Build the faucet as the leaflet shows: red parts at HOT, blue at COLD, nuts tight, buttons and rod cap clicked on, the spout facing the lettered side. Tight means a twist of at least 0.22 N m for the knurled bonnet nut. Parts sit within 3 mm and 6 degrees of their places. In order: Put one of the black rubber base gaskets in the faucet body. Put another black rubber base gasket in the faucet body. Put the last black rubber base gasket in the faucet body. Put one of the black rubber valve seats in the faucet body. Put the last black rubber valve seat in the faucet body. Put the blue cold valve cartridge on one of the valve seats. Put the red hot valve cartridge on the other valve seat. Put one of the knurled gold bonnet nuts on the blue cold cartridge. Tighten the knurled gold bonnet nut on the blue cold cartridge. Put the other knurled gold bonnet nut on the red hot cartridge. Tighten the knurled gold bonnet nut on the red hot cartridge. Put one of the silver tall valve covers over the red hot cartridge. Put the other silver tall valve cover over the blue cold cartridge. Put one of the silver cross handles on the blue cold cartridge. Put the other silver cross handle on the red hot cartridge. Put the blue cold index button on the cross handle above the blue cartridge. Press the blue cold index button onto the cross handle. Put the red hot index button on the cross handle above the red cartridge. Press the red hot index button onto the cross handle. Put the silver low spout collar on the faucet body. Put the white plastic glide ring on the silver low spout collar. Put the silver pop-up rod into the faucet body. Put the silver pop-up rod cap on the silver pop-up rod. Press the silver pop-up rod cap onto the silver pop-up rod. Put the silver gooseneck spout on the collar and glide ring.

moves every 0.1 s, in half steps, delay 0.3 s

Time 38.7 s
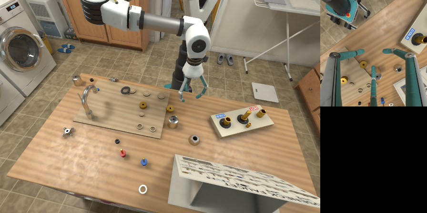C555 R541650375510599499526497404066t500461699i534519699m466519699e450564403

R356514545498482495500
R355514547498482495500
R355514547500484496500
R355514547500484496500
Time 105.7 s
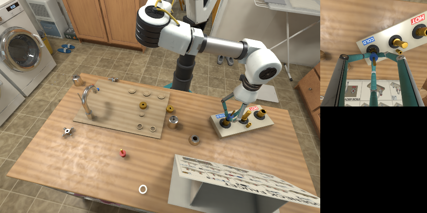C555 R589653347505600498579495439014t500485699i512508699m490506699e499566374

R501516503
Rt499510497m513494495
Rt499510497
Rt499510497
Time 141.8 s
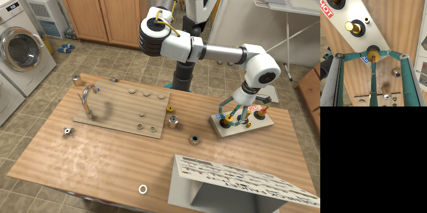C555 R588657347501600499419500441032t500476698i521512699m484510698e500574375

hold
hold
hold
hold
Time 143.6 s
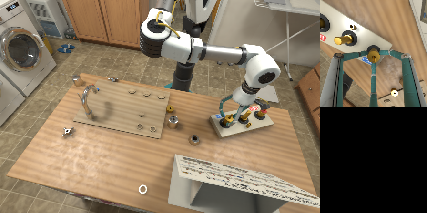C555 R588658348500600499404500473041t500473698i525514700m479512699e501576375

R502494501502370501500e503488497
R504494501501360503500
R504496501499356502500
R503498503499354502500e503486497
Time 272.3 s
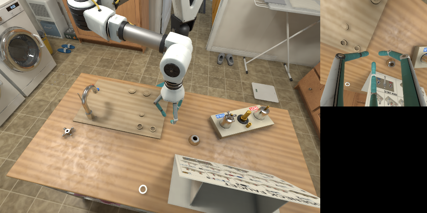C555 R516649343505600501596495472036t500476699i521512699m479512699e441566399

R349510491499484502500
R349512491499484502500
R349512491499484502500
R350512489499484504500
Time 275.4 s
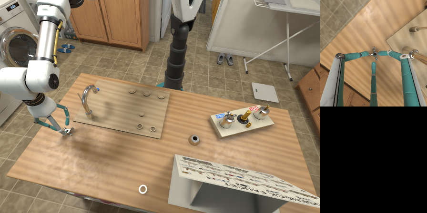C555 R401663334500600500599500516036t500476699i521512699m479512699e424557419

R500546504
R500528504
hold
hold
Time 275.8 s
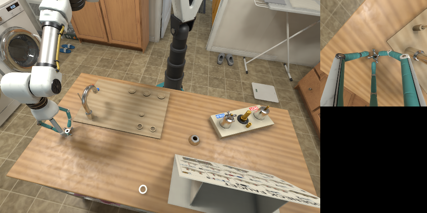C555 R400670334500600500599500513036t500476699i521512699m479512699e425558417

R502498505
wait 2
Rt500504500i496498500m504498500
hold
Rt500504500i496498500m504498500
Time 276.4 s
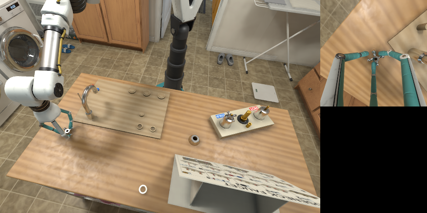C555 R400673334500600500599500512036t500476699i521512699m479512699e426560416

Rt500504500i496498500m504497500
Rt500504500i496498500m504497500
Rt500504500i496498500
Rt500504501i499500500m500501500
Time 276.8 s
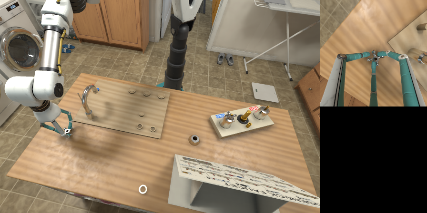C555 R400673334500600500599500512028t500480699i518510699m483510699e426560416

Rt500504501i500500499m500501500
Rt500504500
Rt500506500
Rt500506500
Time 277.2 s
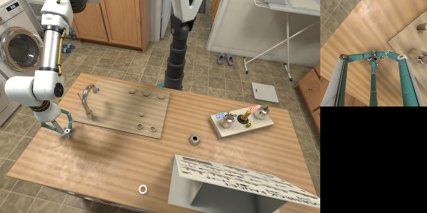C555 R400673334500600500599500512022t500485700i516509700m484509700e426560416

Rt500505500i501501501
Rt500502499i499500500m502499499
Rt500505497i494497498m508495497
Rt500507497i490494497m512493496
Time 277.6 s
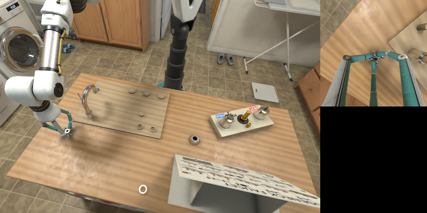C555 R400673334500600500599500512019t500491700i517510699m484509700e426560416

Rt500505498i491495497m509495497
Rt500504499i490495497m509496497
hold
R501494503i490496497m510497497
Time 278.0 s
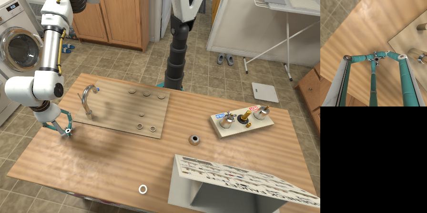C555 R400673334500600500599500512014t500495698i516509699m486507699e426560416

R501490503
R503484503
R502478505
R502468505
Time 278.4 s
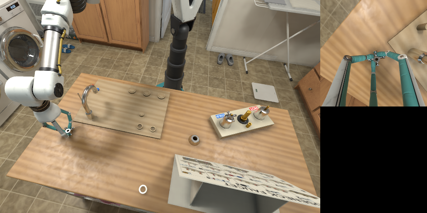C555 R400673334500600500599500512013t500495698i516509699m486507699e426560416

R500456504
R503456503t500505498i489496496
R502468505t500506498i487495496m512496496
R502482505t500507497i485495495m513495495
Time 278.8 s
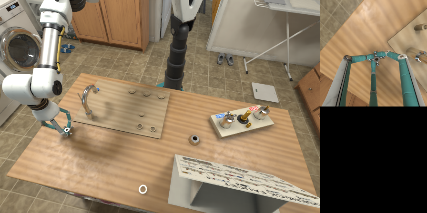C555 R400670334500600500599500512013t500495698i516509699m486507699e425559417

Ri485494495m514495495
Rt500506498
hold
R505494504m515495495
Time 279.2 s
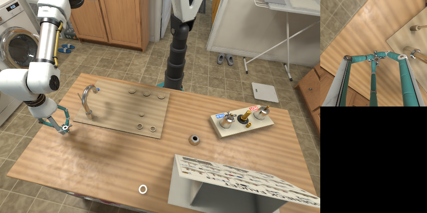C555 R400665334500600500599500512013t500496698i516509699m486507699e424557418

R523482507500502500500
R546470509500504500500
R582462514500506500500
R613460518500508500500
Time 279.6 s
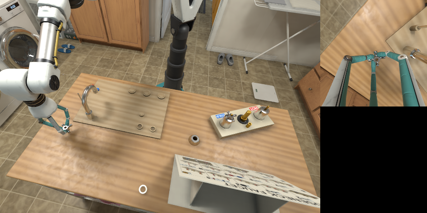C555 R401665334500600500599500512013t500496698i516509699m486507699e424557418

R636462520501510498500e488490519
R645462519499512497500e491494518
R648462521499512497500
R647462520499510497500
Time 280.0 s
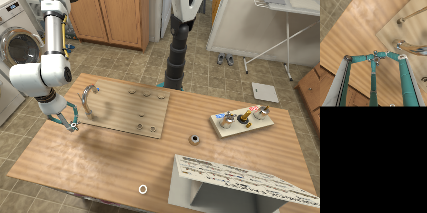C555 R413660336500600500600500509013t500496698i516509699m486507699e421554422

R648462522501510498500t500505498i485494495m515496495
R648464521501510498500
R648466521501510498500
R648468521501510498500
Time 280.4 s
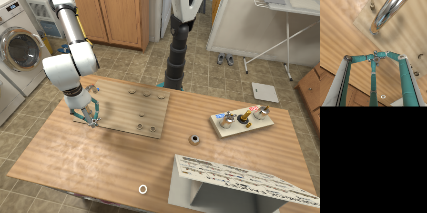C555 R437654338500600499600500502013t500496698i516509699m486507699e420552426

R648470522501510498500
R650474523501510498500
R650476521501512498500
R650478521501512498500
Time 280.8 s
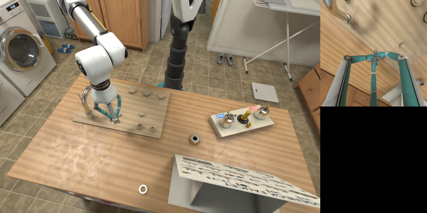C555 R460649341501600500600499497013t500496698i516509699m487508699e421553423

R650480521499512497500
R650482521499510497500
R650484521501510498500t500504499m515497495e556536433
R650486521501510498500e566532429
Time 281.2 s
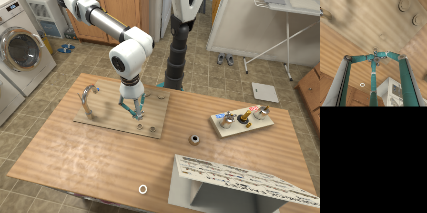C555 R485646344501600500600499490013t500496698i516509699m487508699e425557416

R651486519501510498500e572532429
R650488521501510498500i484495495
R650488521499510497500
R650488521499510497500i484495494
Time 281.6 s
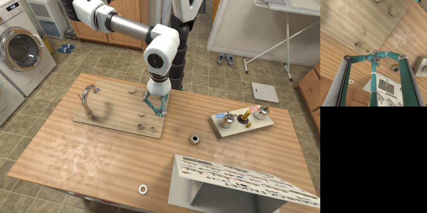C555 R509644346502600500599498485013t500496698i516509699m487508699e434563405

R650488521498510499500
R652488522499512497500t500503499
R650488521500512500500
R650488521501512498500e618524449
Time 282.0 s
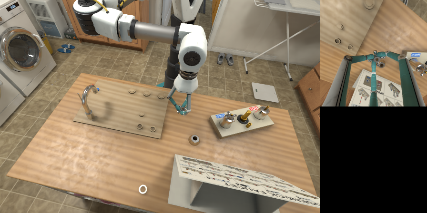C555 R533643349503600499598497479013t500496698i516509699m487508699e448569394

R650488523501510498500i483496494m515496495e623516453
R650488523499510497500
R650486523498510499500
R650488521498510499500
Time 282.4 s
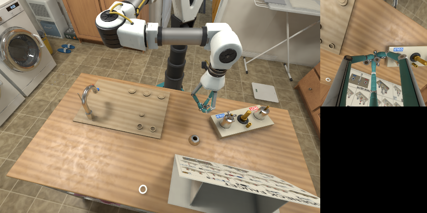C555 R557641352503600500596497473013t500496698i516509699m487508699e466574384

R650488521498510499500
R650488521499512497500
R650486523499512497500
R650486521499512497500e640494504
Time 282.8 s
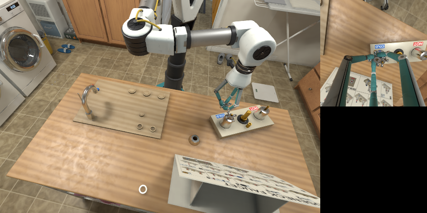C555 R581640355503600499594497467013t500496698i515510699m487508699e488576377

R650488521499510497500m515497495e641490511
R650488521499510497500i484495494e642486520
R646488522499510497500
R637490523499510497500
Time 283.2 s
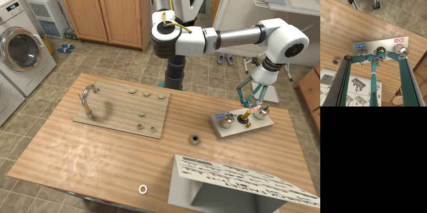C555 R605639357503600499592497461013t500496698i515510699m487508699e511577376

R607502517m516497495
R572514513496506499500
R538518508t500502499
R516512504
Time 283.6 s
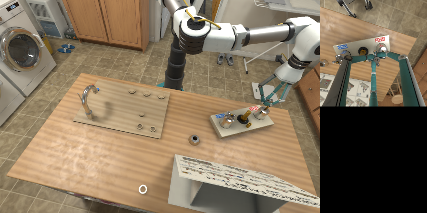C555 R629637360504600499590496456013t500496698i515510698m487508699e534575380

hold
R499502502i484495495
hold
hold
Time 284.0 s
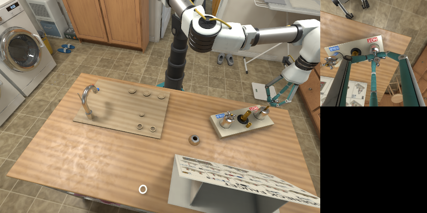C555 R636640361504600498589496454013t500495698i515510698m487508699e543575384

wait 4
R500498504
R499498504
hold
hold
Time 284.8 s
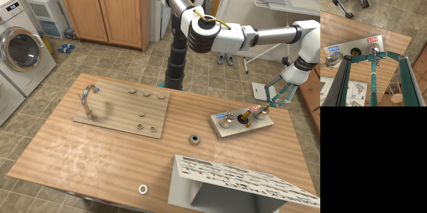C555 R635641361504600498589495454013t500495698i516510698m487508699e543575384

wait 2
R499506504499500502500
R498514506497500503500
R498514506
R500508504
R501502503
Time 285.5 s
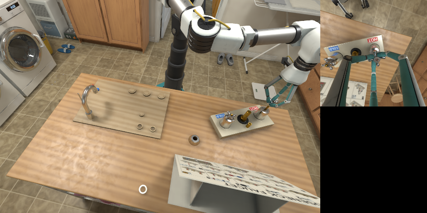C555 R635641361504600498589495454013t500495698i516510698m487508699e542576384

hold
hold
hold
R499498504
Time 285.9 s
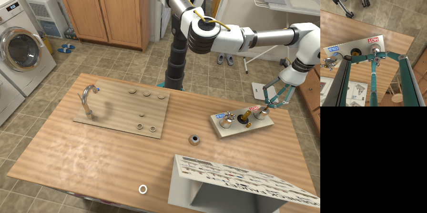C555 R635643361503600496589496455013t500495698i516510698m487508699e543577384

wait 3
R501502503500496500500
R499510502500494500500
R499520502500492500500
R499530504
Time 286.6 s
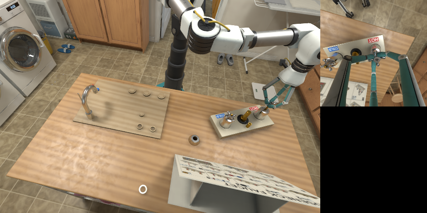C555 R635643361503600496589496455013t500495698i516510698m487508699e543577384

R499534504
R500536504
R501524503
hold
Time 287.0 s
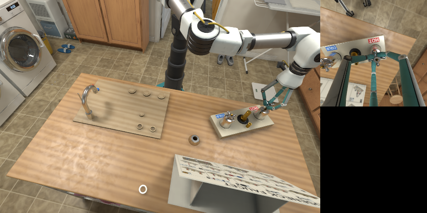C555 R635647361503600497591496458013t500495698i516510698m487508699e543578384

R499502502
hold
hold
hold
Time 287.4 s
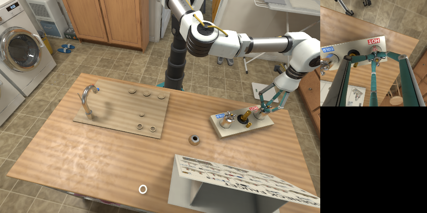C555 R635651361503600497591496458013t500495698i516510698m487508699e543581385

Rt500502500i489496497m511498497
R500494504t500501500i497499499m503499499
R501492503t500499500i501500500m499500500
R501490503t500498500i501501500m499501500
R501490503t500498500i501501500m499501500
R500490504t500497500i501501500m498501500
Rt500491500i505503500m495503500
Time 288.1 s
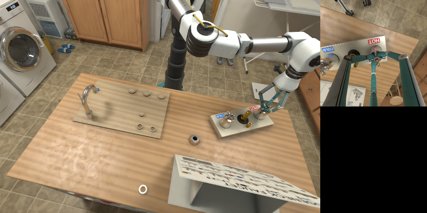C555 R635651361503600497591496458016t500495698i517510699m485508699e542581385

Rt500487500i505503500m495503500
Rt500489501
R499498502t500494501i500500501m500501500
Ri498499501m502499501
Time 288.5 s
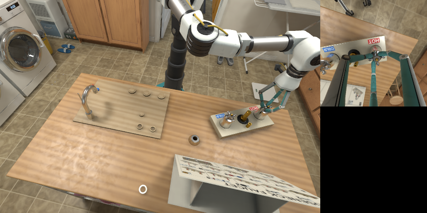C555 R635650361503600497591496458025t500488698i520512699m482510699e543580385

Ri497498500m502499500
Rt500499500i497498500
R499494504
R494472504499498502500e498482495
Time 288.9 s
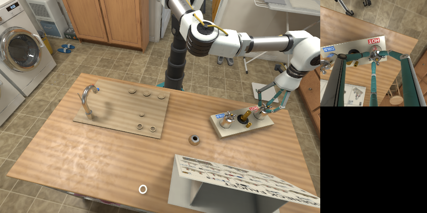C555 R635650361503600497591496458033t500479699i521513700m480511700e543580385

R481452505499496502500e482474487
R444446506500490500500e442476471
R405456508500486500500
R370474510500482500500
R356486511502480501500
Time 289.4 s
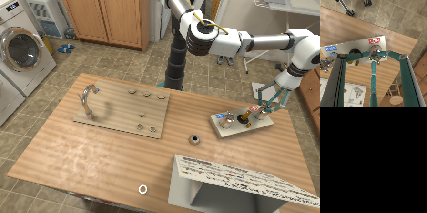C555 R634647361503600496591496459031t500478699i519511700m481511699e542578384

R352494512501478503500
R351496514501478503500
R351498514501478503500
R351498514501478503500e354492502
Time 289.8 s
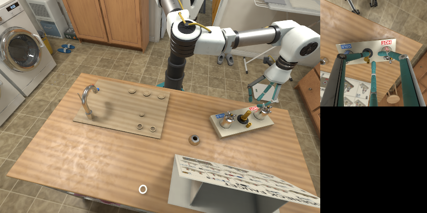C555 R616642362504600496594495467031t500478699i519511700m481511699e523577378

R352498512501478503500e353484510
R352498512501478503500
R351498514501478503500
R351498514501478503500
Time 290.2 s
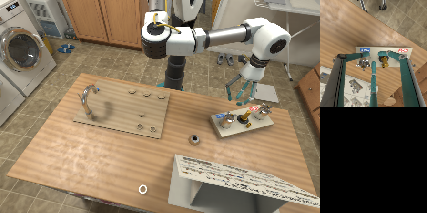C555 R592641364504600497598496479031t500478699i519511700m481511699e499578376

R351498514501476503500
R351498514501478503500
R352500516501478503500
R354500519501478503500
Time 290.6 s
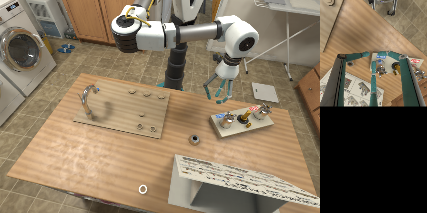C555 R568642365503600497600496491031t500478699i519511700m481511699e475575380

R352502522501478503500
R353506525501476503500
R354508528501478503500
R356510530501478503500
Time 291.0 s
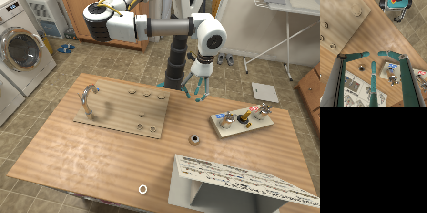C555 R544642367503600498600497503031t500478699i519511700m481511699e453571390

R356512535501478503500
R357514537499478502500
R358516540499478502500
R359518542499478502500e430434625
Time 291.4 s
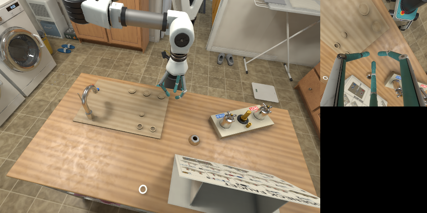C555 R520643371502600498599498516031t500478699i519511700m481511699e434563406

R359520544501478503500e441436625
R359520544502478501500e452440625
R359520544502478501500e462438622
R359520544499478502500e472440618
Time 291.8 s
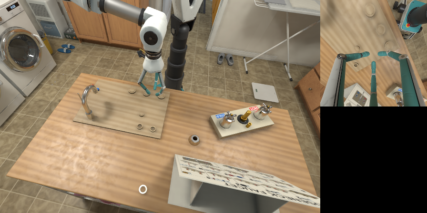C555 R497646377502600499596499528031t500478699i519511700m481511699e420552425

R359520544499478502500e482444609
R360522547499478502500e489448601
R360522547501478503500e495452590
R360522547501478503500e499458581
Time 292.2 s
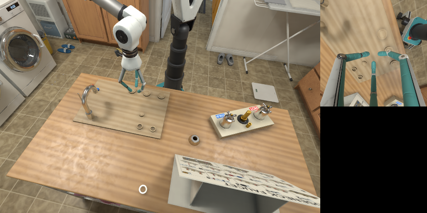C555 R474650384502600499592499540031t500478699i519511700m481511699e413542445

R359520544501478503500e502464572
R359520542499478502500e503472563
R363520544499478502500e504480551
R371522540499478502500e503488537
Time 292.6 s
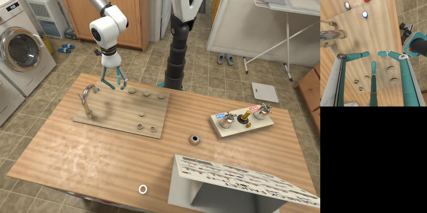C555 R452654391501600500586499551031t500478699i519511700m481511699e412534461

R402528533501484503500e499498519
R436532521501488503500
R470526510
hold
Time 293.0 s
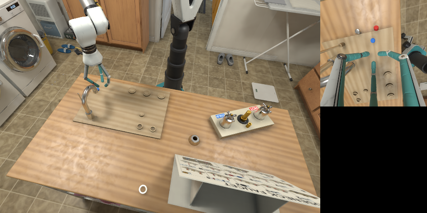C555 R429658398501600500579500561031t500478699i519511700m481511699e413529471

hold
hold
hold
hold
